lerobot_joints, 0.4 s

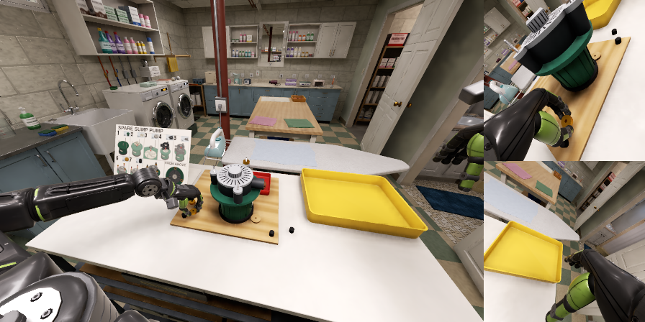R joints 118 43 -93 83 -96 81 -138, 578 -238 1209, -1 0 -100, 100 -4 -1, 96, tips 15 -12 123, 21 106 124, 4 106 125, -13 107 122, -28 104 102. L joints 85 98 -99 121 76 -41 12, 379 399 929, -1 -1 -100, -96 27 1, 16, tips 14 -30 124, 24 -61 125, 5 -62 125, -10 -43 55, -22 -42 51. Torso joints 434. Base. Camera 101 43 1424, 74 39 -55, 47 -88 0
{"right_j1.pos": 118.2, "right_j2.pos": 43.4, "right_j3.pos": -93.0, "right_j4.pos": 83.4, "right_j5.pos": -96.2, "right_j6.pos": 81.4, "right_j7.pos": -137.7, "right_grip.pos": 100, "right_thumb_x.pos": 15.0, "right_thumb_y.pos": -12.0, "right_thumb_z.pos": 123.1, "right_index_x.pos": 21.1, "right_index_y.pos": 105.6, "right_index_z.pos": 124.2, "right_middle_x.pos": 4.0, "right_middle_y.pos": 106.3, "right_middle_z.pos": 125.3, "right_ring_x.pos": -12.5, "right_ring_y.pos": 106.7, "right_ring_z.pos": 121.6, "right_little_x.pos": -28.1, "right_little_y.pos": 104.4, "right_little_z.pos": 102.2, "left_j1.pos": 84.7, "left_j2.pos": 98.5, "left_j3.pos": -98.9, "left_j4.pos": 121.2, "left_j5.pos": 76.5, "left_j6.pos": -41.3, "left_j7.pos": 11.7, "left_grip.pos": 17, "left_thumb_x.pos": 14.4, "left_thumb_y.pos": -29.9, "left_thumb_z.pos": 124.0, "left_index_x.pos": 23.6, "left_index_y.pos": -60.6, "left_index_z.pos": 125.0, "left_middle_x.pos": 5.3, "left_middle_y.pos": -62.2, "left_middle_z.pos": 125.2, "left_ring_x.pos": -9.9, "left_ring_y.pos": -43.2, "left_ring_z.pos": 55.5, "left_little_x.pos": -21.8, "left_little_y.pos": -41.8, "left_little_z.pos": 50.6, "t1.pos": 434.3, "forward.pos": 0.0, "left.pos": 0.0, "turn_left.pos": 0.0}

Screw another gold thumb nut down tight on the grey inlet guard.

{"right_j1.pos": 118.1, "right_j2.pos": 43.3, "right_j3.pos": -93.0, "right_j4.pos": 83.2, "right_j5.pos": -96.2, "right_j6.pos": 81.3, "right_j7.pos": -137.7, "right_grip.pos": 100, "right_thumb_x.pos": 14.9, "right_thumb_y.pos": -12.0, "right_thumb_z.pos": 123.1, "right_index_x.pos": 21.1, "right_index_y.pos": 105.6, "right_index_z.pos": 124.3, "right_middle_x.pos": 3.9, "right_middle_y.pos": 106.3, "right_middle_z.pos": 125.3, "right_ring_x.pos": -12.6, "right_ring_y.pos": 106.7, "right_ring_z.pos": 121.6, "right_little_x.pos": -28.2, "right_little_y.pos": 104.3, "right_little_z.pos": 102.2, "left_j1.pos": 88.9, "left_j2.pos": 91.9, "left_j3.pos": -90.0, "left_j4.pos": 132.5, "left_j5.pos": 57.5, "left_j6.pos": -70.9, "left_j7.pos": 62.6, "left_grip.pos": 2, "left_thumb_x.pos": 15.8, "left_thumb_y.pos": -50.9, "left_thumb_z.pos": 117.0, "left_index_x.pos": 21.8, "left_index_y.pos": -50.8, "left_index_z.pos": 121.6, "left_middle_x.pos": 5.4, "left_middle_y.pos": -51.2, "left_middle_z.pos": 120.4, "left_ring_x.pos": -10.1, "left_ring_y.pos": -43.5, "left_ring_z.pos": 55.3, "left_little_x.pos": -21.3, "left_little_y.pos": -41.3, "left_little_z.pos": 51.4, "t1.pos": 434.3, "forward.pos": -0.2, "left.pos": 0.0, "turn_left.pos": 0.0}
